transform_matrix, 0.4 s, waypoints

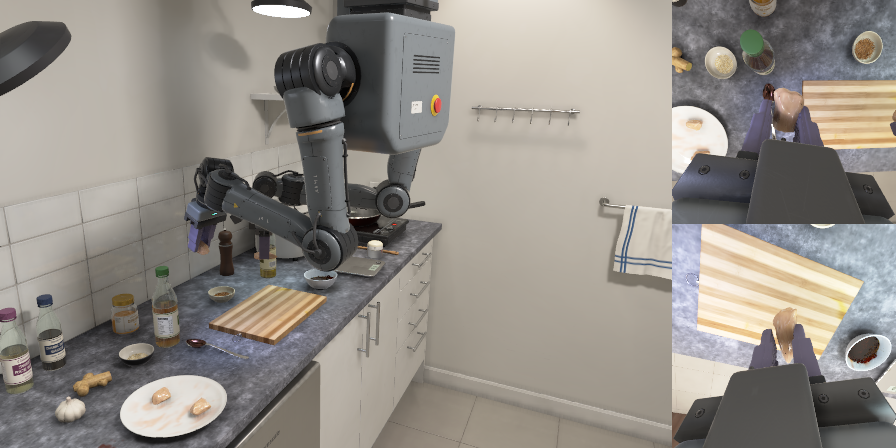R 412 -30 194, 7 -2 -100, 62 -78 5, 22. L 417 210 285, 38 -1 -93, -3 -100 0, 28. Base. Camera -578 1071 708, 53 -80 -28, -83 -56 1
right matrix: 0.784 0.618 0.065 0.412 0.620 -0.785 -0.018 -0.030 0.040 0.055 -0.998 0.194; gripper: 0.022
left matrix: 0.926 -0.029 0.375 0.417 -0.025 -1.000 -0.014 0.210 0.376 0.003 -0.927 0.285; gripper: 0.028
base: 0.000 0.000 0.000

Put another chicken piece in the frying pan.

right matrix: 0.785 0.617 0.064 0.411 0.619 -0.785 -0.017 -0.031 0.040 0.053 -0.998 0.194; gripper: 0.021
left matrix: 0.926 -0.029 0.376 0.417 -0.025 -1.000 -0.014 0.209 0.376 0.004 -0.927 0.285
base: 0.035 -0.125 -0.049
